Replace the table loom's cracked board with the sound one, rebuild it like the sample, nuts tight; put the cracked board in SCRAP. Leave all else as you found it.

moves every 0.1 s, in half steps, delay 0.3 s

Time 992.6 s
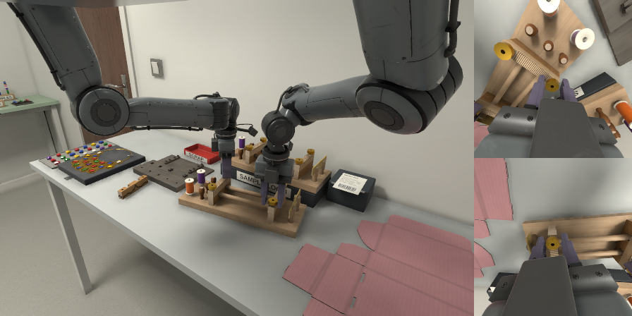C525 R524607405500600500403500523033e555516341 L491607447500600500482500598033e430536387

L499500499500498500500
R497498500500500500467 L499500501500500500467
hold
hold
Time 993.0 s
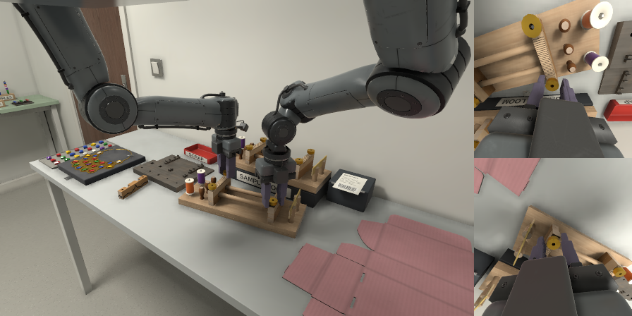C525 R524607405500600500403500475033e558513344 L491607447500600500438500578033e434535386

hold
hold
hold
hold
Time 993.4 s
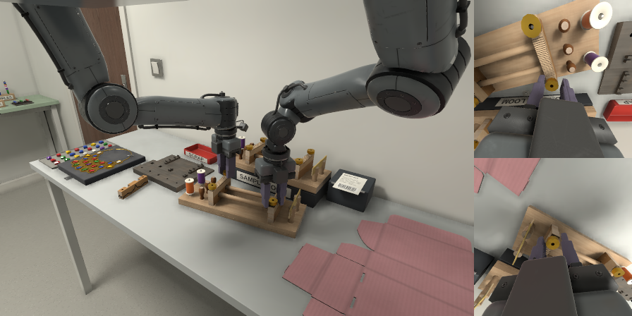C525 R524607405500600500403500475031e558513344 L491607448500600500438500578033e434535386

hold
R499500501499548501500 L499500501500546500500
R499500501499594501500 L499500501500594500500
R499500501500608500500e476532476 L499500501500610500500
R499500501500610500500 L499500501501610501500
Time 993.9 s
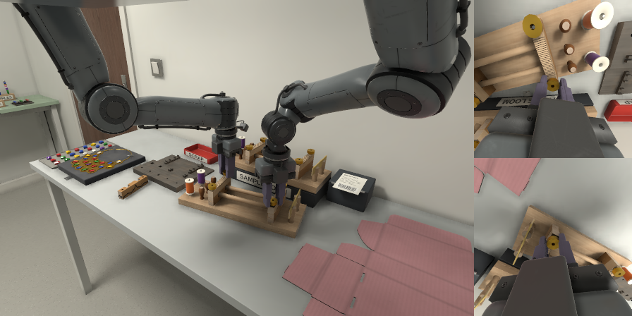C525 R524607405500600500403500475025e558513344 L491607447500600500438500578024e434535386

R499500501500610500500 L499500501501612501500
R500500500500610500500 L499500501500612500500
R500500500500610500500 L497500500500610500500
R500500500500610500500 L497500500500612500500
